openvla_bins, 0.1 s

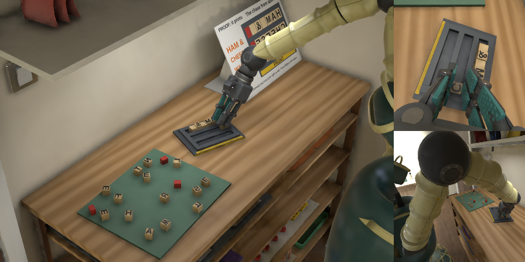R 85 -43 1887, -44 84 31, -51 -52 69, 21. Base. Camera 1150, 0 -80 -60

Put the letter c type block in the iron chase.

129 128 128 127 128 128 71 128 128 128
